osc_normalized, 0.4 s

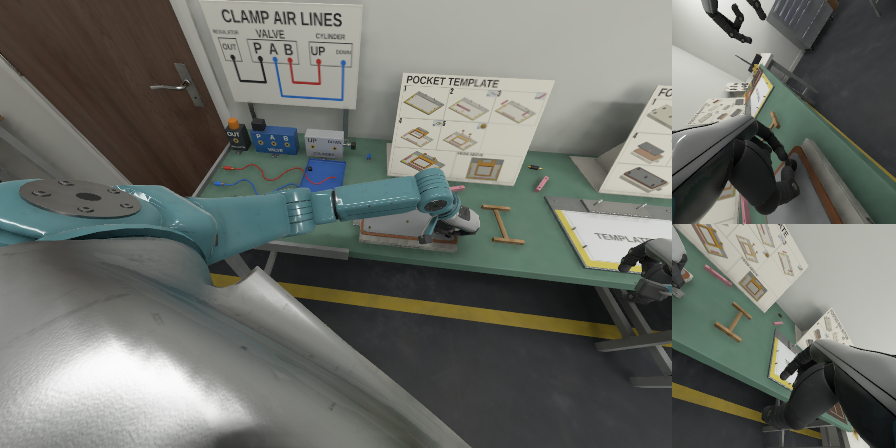R 556 -269 154, 12 -19 -97, 98 18 9, 29, tips 15 16 125, 16 77 126, 6 44 74. L 566 14 34, 26 10 -96, -53 85 -6, 4, tips 17 -32 107, 19 -57 108, 7 -45 62. Base. Head 38 54. Camera 113 45 536, 46 36 -81, 62 -78 0

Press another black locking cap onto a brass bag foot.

[0.000, 0.000, 0.000, 0.000, 0.000, 0.000, 0.39, 0.000, 0.000, 0.000, 0.000, 0.000, 0.000, 0.000, 0.000, 0.000, -0.002, 0.000, -0.042, 0.000, 0.000, 0.000, 1.00, 0.000, 0.000, 0.000, 0.000, 0.000, 0.000, 0.000, 0.000, 0.000, 0.000, 0.000, 0.000, 0.000, 0.000]
